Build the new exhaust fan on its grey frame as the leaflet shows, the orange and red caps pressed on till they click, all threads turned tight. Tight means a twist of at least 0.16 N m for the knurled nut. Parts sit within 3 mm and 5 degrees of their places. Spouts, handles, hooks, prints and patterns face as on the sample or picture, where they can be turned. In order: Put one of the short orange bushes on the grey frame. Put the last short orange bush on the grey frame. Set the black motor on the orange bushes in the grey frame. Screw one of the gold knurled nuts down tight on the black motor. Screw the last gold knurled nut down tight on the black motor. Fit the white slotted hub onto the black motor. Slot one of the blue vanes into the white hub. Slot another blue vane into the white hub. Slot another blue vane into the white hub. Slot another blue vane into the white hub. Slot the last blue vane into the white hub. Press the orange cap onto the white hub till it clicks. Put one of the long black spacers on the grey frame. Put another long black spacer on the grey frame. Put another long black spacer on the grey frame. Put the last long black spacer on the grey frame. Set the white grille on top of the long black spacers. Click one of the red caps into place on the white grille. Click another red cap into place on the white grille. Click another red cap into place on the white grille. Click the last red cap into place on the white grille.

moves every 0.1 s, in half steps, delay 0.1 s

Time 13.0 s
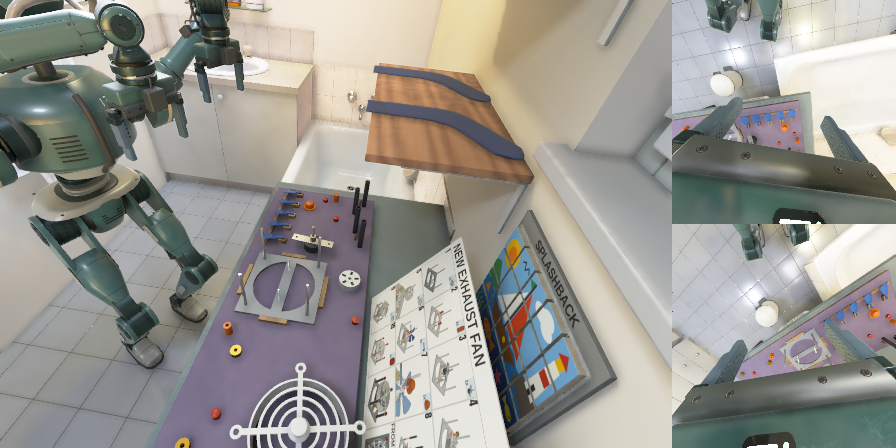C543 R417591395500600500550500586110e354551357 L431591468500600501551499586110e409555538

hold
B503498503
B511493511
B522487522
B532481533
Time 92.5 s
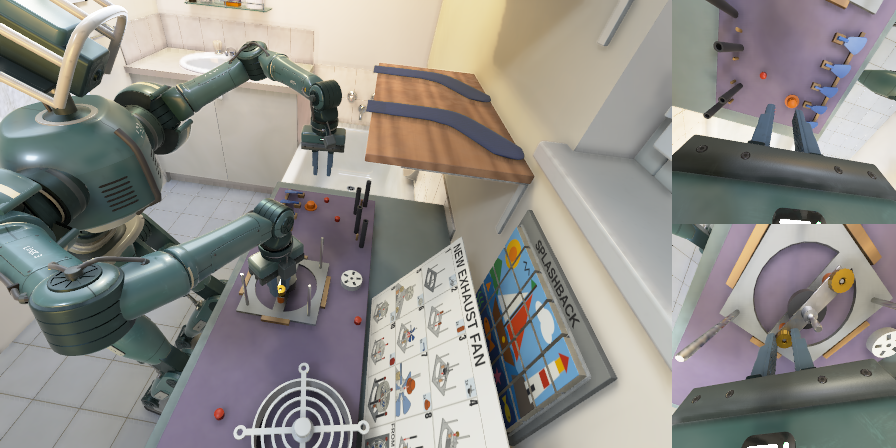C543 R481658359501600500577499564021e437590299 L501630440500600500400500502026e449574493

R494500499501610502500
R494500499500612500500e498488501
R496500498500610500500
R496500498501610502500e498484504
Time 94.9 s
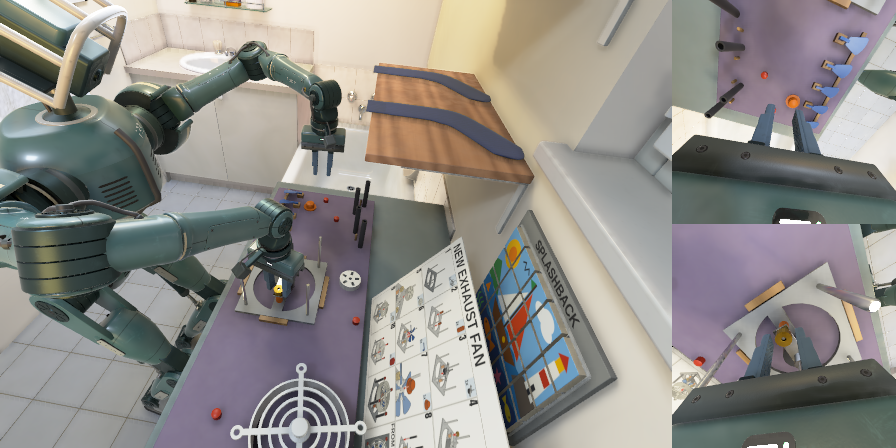C543 R481658359502600500410501544032e435575306 L501630440500600500400500502026e449575493

R500502500500472500500
R500502500500442500500
R499500498500416500500
R500500500500400500500
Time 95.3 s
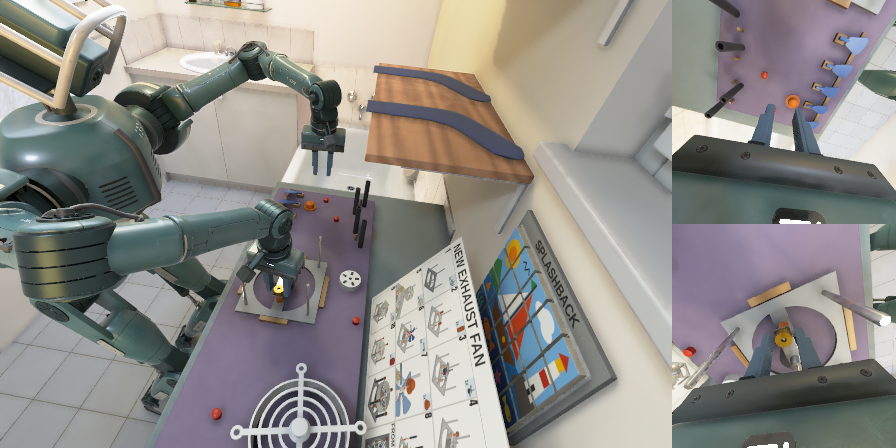C543 R481658359501600500401501516032e435577304 L501630440500600500400500502026e449575493

R500502500500392500500e502516493
R500500500500392500500
R499500498499392498500
R499500498499392498500
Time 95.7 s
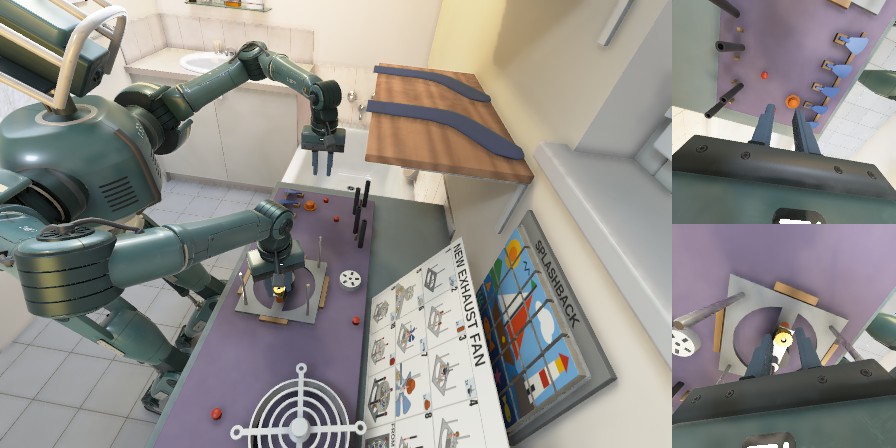C543 R481658359501600501415501447032e436580303 L501630440500600500400500502026e449575493

R500500500499390498500
R498500501500392500500e502508499
R500500500498392501500
R501500502499390498500
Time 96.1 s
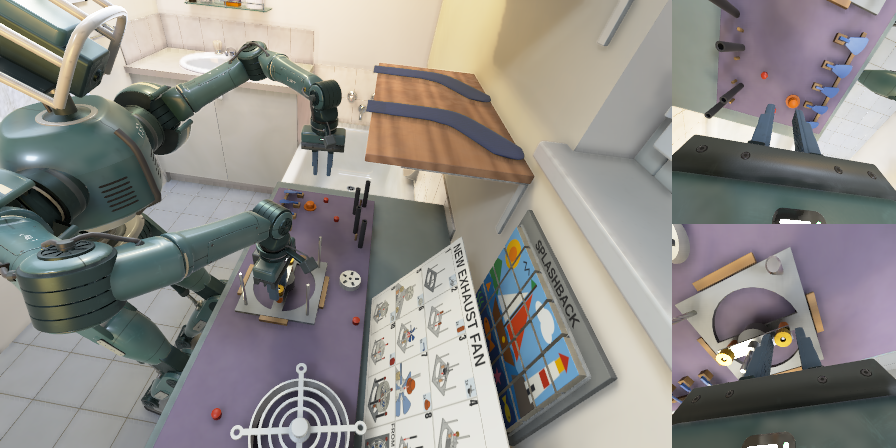C543 R480658359501600501482501402032e436583301 L501630440500600500400500502026e449575493

R500502500500392500500
R500500500500392500500
R500500500500392500500
R500500500500390500500e500506497
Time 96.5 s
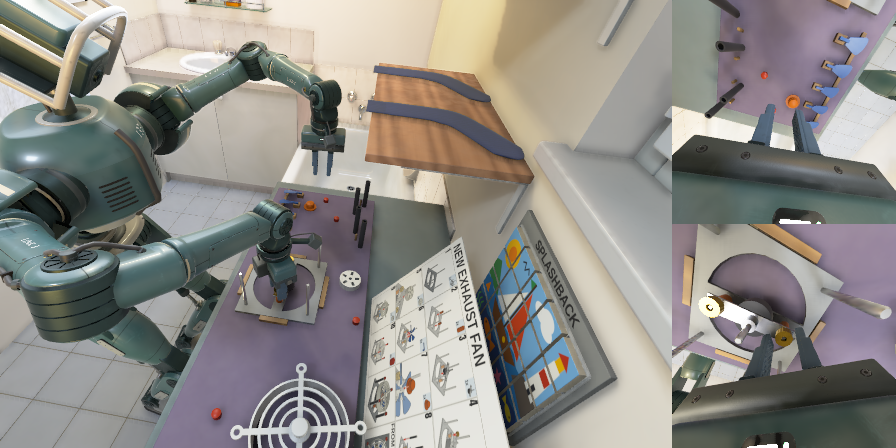C543 R481658359501600500561500420032e436586300 L501630440500600500400500502026e449575493

R500500500499390498500
R500500500499392498500
R500502500500392500500
R500500500500392500500
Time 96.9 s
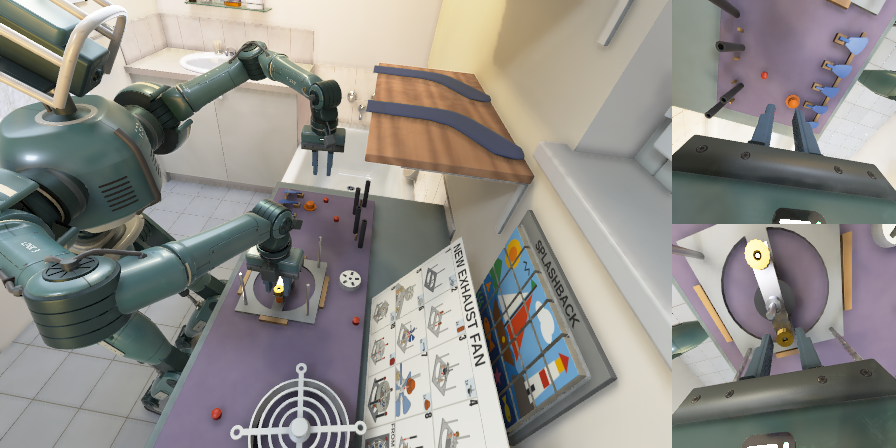C543 R480658359501600500600499492032e436588299 L501630440500600500400500502026e449574493

R500500500500392500500e501502502
R500500500500392500500
R500500500499390498500
R500500500499390498500
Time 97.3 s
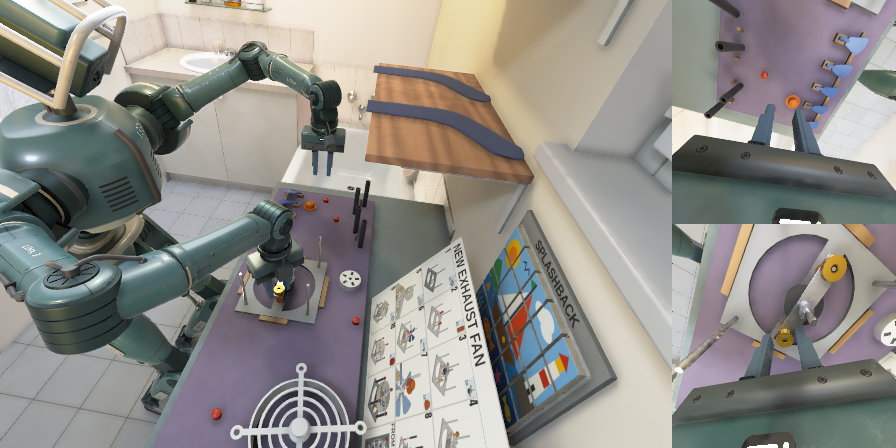C543 R481658359501600501566499575032e436591298 L501630440500600500400500502026e449575493

R500500500500390500500
R500500500498390501500
R500500500497390500500e502502503
R501500502499394498500
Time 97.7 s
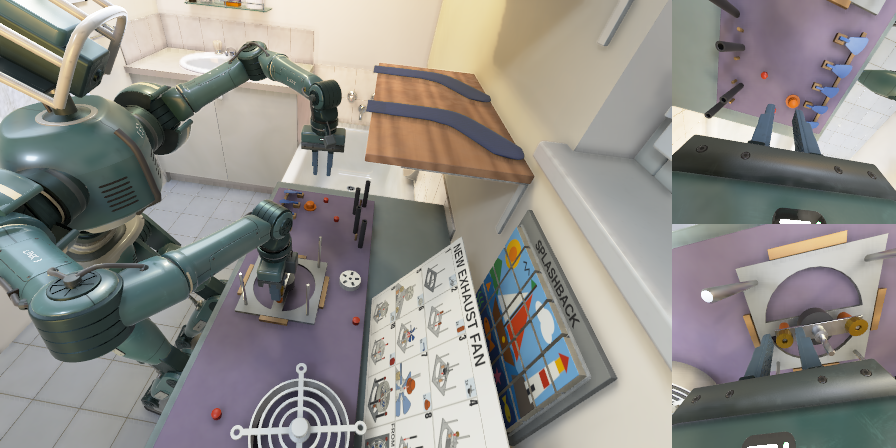C543 R480658358501600500499500600032e436593298 L501630440500600500400500502026e449575493

R498500501500410500500
R500500500500436500486
R500500500500490500500
R500500500500544500500
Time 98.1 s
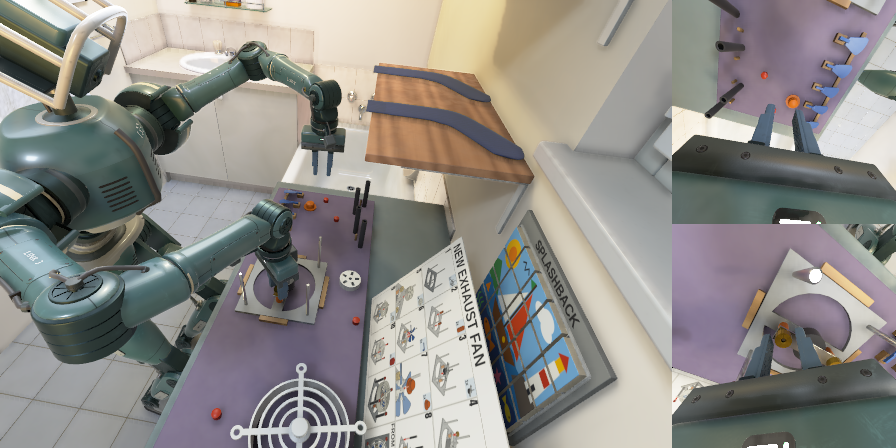C543 R481658359502600500437501577024e436594298 L501630440500600500400500502026e449575493

R498500501501580502500
R498500501501600502500e500488503
R498500501500606500500
R498500501500610500500
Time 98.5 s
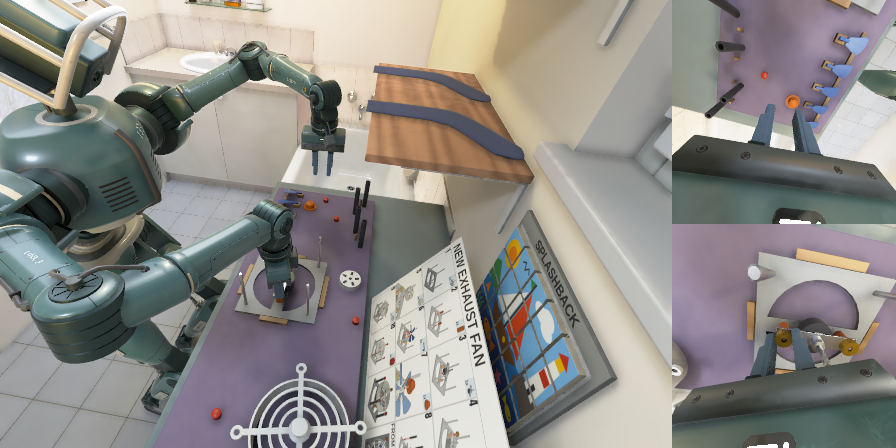C543 R481658359501600500484500599022e436592298 L501630440500600500400500502026e449575493

R500500500501608502500
R500500500501610502500
R499500498500608500500e498488501
R499500498500608500500
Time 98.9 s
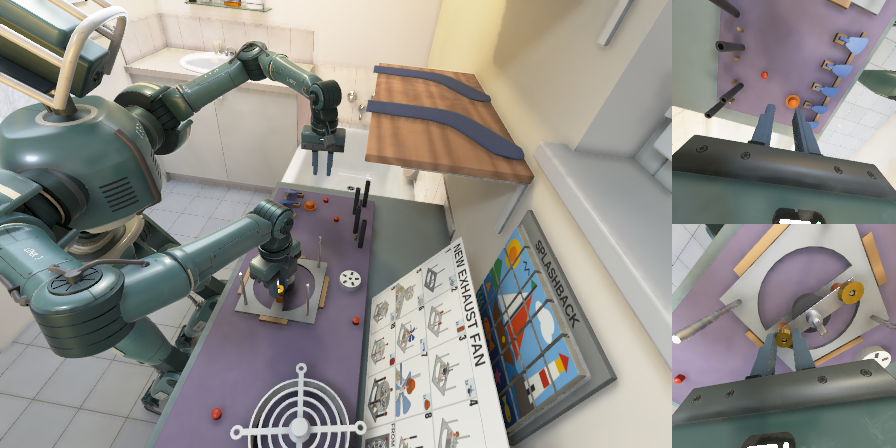C543 R481658359501600500563499578022e436591299 L501630440500600500400500502026e449575493

R500500500502608499500
R500500500502608499500
R499500498500608500500e498488501
R499500498500608500500
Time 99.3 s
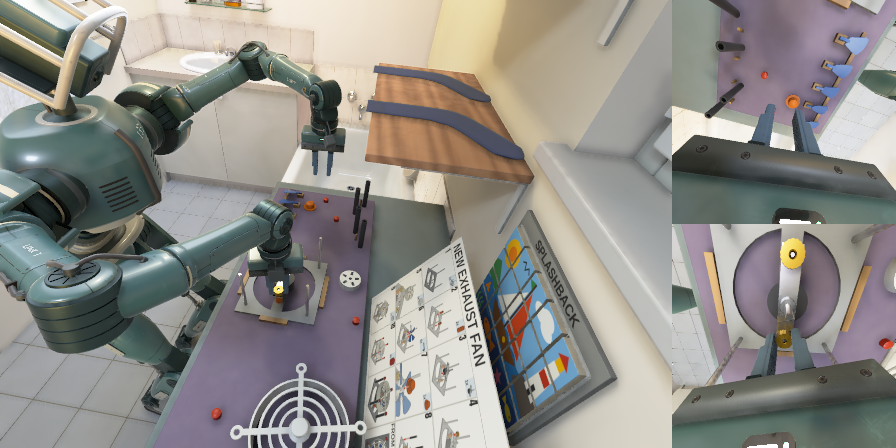C543 R481658359501600500600499507021e436589299 L501630440500600500400500502026e449575493

R499500498501608502500
R497500500501608502500e498484504
R497500500501610502500
R497500500501608502500
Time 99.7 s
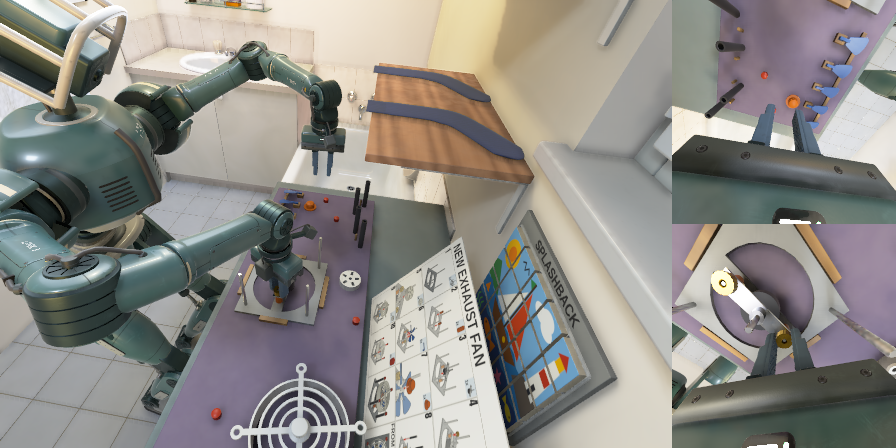C543 R481659359502600500565499424021e436586300 L501630440500600500400500502026e449575493

R496500501501608502500
R496500501501608502500
R496500501501608502500e499486506
R494500502501608502500
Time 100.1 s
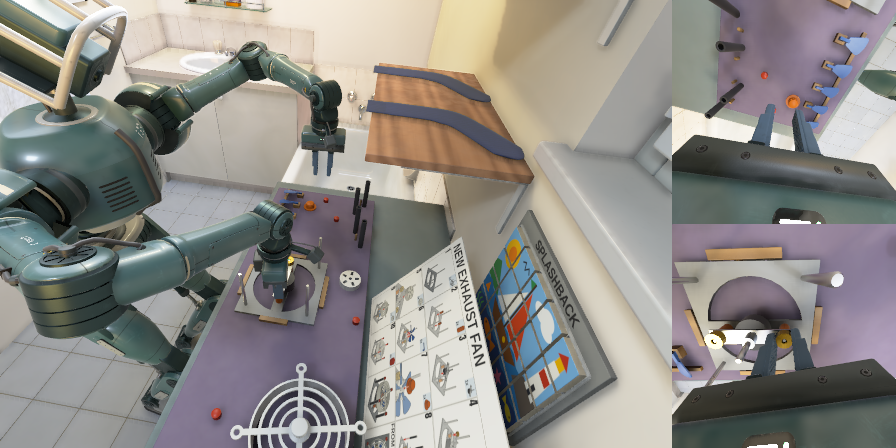C543 R481659358502600500497500400021e436584301 L501630440500600500400500502026e449575493

R494500502501608502500
R496500501502606503500e499482508
R497500502501608502500
R497500502501608502500
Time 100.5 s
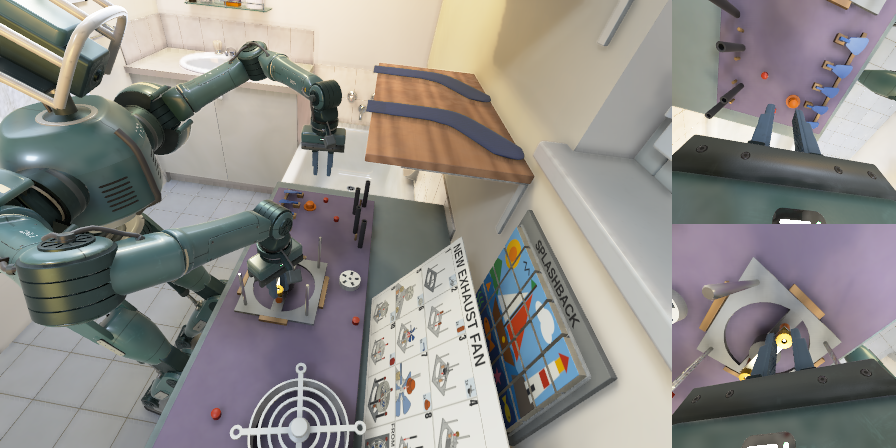C543 R481659358502600500425501434021e436580302 L501630440500600500400500502026e449575493

R497500502501610502500
R498500501501606502500
R498500501500588500500
R500500500500570500511
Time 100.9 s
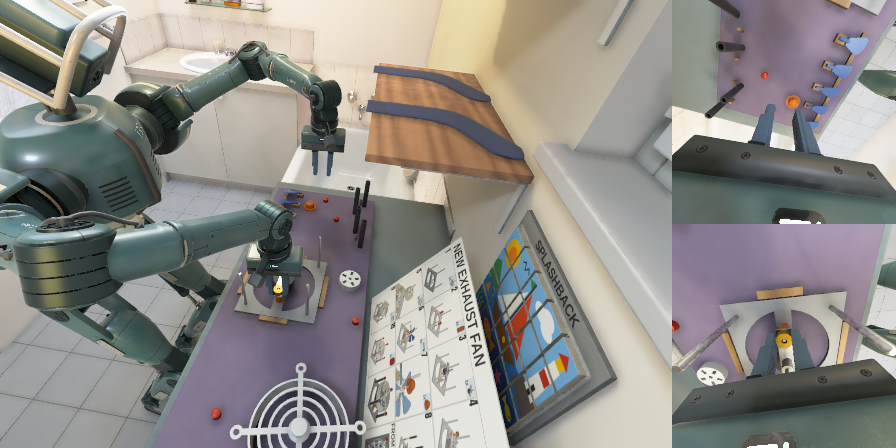C543 R481659359501600500401501510021e435577304 L501630440500600500400500502026e449575493

R501500502500540500500
hold
R500500500
hold
